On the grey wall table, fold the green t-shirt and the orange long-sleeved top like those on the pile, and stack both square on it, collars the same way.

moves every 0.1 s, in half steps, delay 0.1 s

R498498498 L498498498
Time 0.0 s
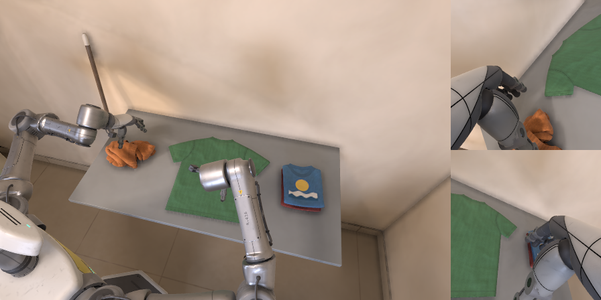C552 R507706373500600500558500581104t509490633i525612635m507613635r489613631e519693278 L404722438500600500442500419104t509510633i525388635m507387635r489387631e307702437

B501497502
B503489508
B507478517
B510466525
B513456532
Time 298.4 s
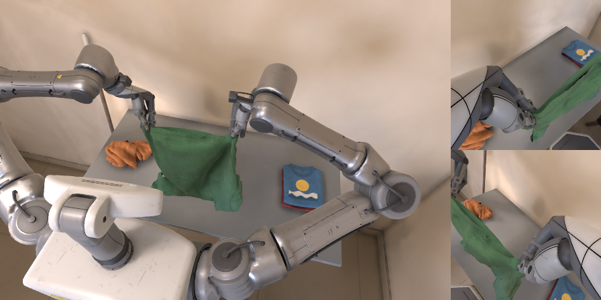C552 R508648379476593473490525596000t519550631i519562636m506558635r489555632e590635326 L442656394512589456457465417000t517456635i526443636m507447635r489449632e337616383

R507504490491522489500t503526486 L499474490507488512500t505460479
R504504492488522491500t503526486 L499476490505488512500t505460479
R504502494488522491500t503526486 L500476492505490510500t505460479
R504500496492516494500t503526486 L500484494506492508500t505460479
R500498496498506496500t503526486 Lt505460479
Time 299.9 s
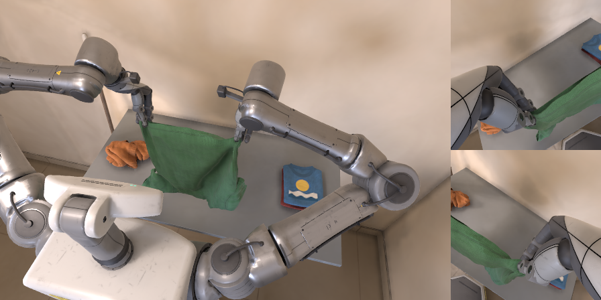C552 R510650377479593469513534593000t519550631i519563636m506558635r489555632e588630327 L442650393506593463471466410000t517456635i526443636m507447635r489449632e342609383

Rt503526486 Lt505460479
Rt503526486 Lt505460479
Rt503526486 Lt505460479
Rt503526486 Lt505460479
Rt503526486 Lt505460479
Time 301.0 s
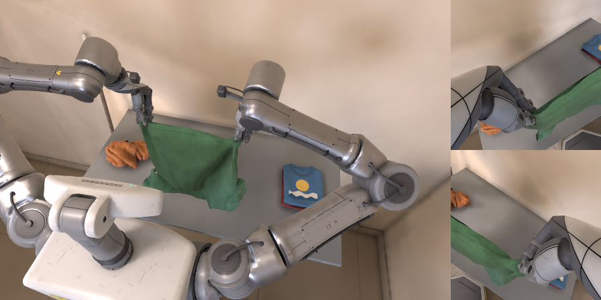C552 R510650377479593469513534593000t519550631i519563636m506558635r489555632e588630327 L442650393506593463471466410000t517456635i526443636m507447635r489449632e342609383

Rt503526486 Lt505460479
Rt503526486 Lt505460479
Rt503526486 Lt505460479
Rt503526486 Lt505460479
Rt503526486 Lt505460479
Rt503526486 Lt505460479
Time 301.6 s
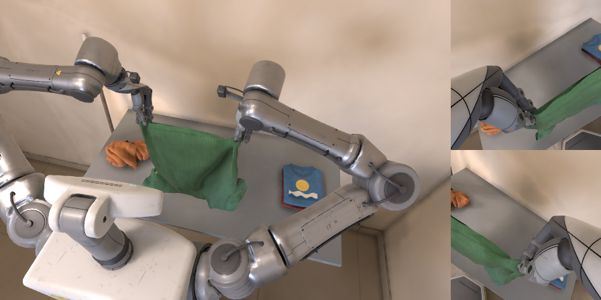C552 R510650377479593469513534593000t519550631i519563636m506558635r489555632e588630327 L442650393506593463471466410000t517456635i526443636m507447635r489449632e342609383

Rt503526486 Lt505460479
R500502494498500500500t503526486 L498502494498500500500t505460479
R505516480490500499500t503526486 L503516480492502506500t505460479
R508528466484500499500t503526486 L506530468485502509500t505460479
R510534461480498499500t503526486 L508536462483502511500t505460479
R510536463482498499500t503526486 L508534464483502509500t505460479
R508534472486498499500t503526486 L504534472490502505500t505460479
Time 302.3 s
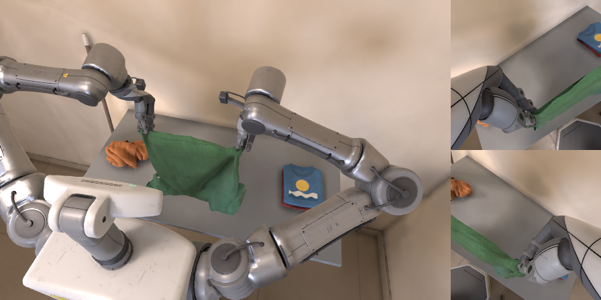C552 R512656370479588458512545589000t519550631i519563636m506558635r489555632e590632324 L443656386500589454472456415000t517456635i526443636m507447635r489449632e346609386

R505534480492500500500t503526486 L499534480494500502500t505460479
R501534482494500500500t503526486 L497534484496500502500t505460479
R501534486t503526486 L497534488496500502500t505460479
R502536502498500500500t503526486 L498538504t505460479
R503540520t503526486 L499540522t505460479
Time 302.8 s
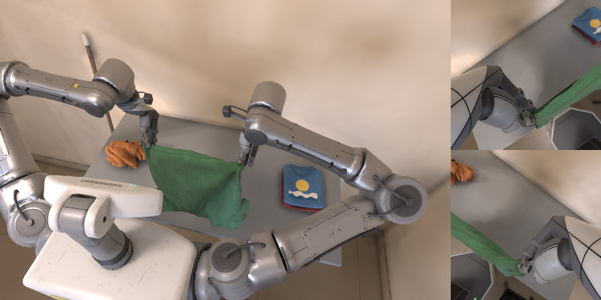C552 R513664366479586453512550586000t519550631i519563636m506559635r489555632e592635321 L443664382497586449473451417000t517456635i526443636m507447635r489449632e347612388

R500540528t503526486 L498540530t505460479
R500540530t503526486 L496540532t505460479
R500540534504500498500t503526486 L496540534504500498500t505460479e495524510
R498540536508500498500t503526486 L496540536506500496500t505460479e495526510
R498540536510500499500t503526486 L498540538508500496500t505460479e495528512
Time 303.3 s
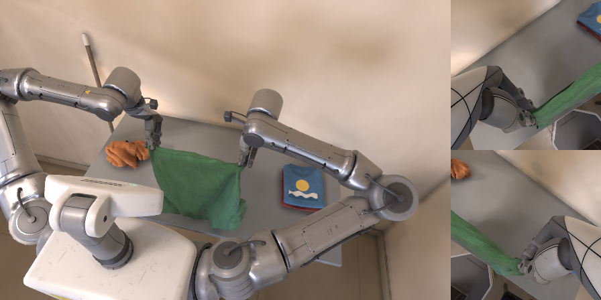C552 R514676375480586453512550586000t519550631i519563636m506559635r489555632e592644326 L443676391498586450472451417000t517456635i526443637m507447635r489449632e346620392

R500542538510500499500t503526486 L498540540510498497500t505460479
R500542540508500498500t503526486 L498542540510498497500t505460479
R500542542510500499500t503526486 L498542540508500496500t505460479
R500542540510502499500t503526486 L498542542508500496500t505460479
R498540540510502499500t503526486 L498540542508500496500t505460479
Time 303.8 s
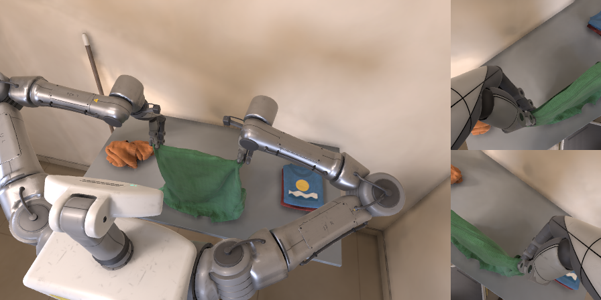C552 R514687385480589459512544589000t519550631i519563636m506559635r489555632e591650330 L443687401500589455472457414000t517456635i526443636m507447635r489449632e346626394

R498540540510500499500t503526486 L498540540510500499500t505460479
R500542540508500498500t503526486 L500540540510500497500t505460479
R500542538508500498500t503526486 L500542540508500496500t505460479
R500542540510500499500t503526486 L500542540508498496500t505460479
R504544542510500499500t503526486 L502542542508498496500t505460479
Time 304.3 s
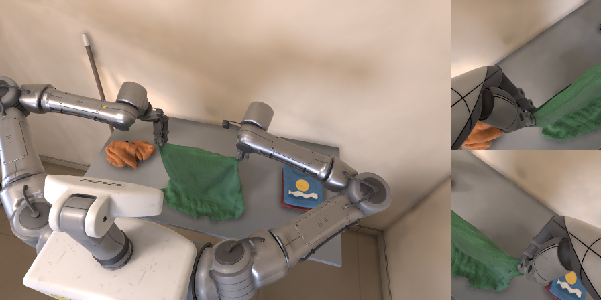C552 R514698396481592465513537592000t519550631i519563636m506559635r489555632e589659335 L443698413502592461470464412000t517456635i526443636m507447635r489449632e345634397

R508544543508500498500t503526486 L505544544508500498500t505460479
R510544543508502498500t503526486 L507546545508500498500t505460479e515530515
R510544543508502498500t503526486 L510546543508500496500t505460479
R510546543508500498500t503526486 L508544543508500496500t505460479
R508546543510500499500t503526486 L508544543508500496500t505460479
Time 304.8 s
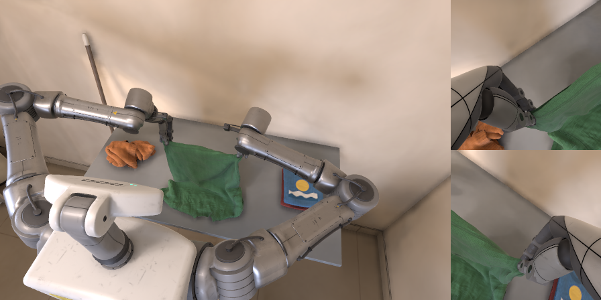C552 R516712409482594472513531594000t519550631i519563636m506559635r489555632e587670339 L445712426504594467470470410000t517456635i526443636m507447634r489449632e348644401

R510546543510500499500t503526486 L507544545508500496500t505460479
R510544543508500498500t503526486 L507544545508498496500t505460479
R510546543508502498500t503526486 L509546545508498496500t505460479
R507546545508502498500t503526486 L507546545508500498500t505460479
R509544545508500498500t503526486 L507544545508500498500t505460479
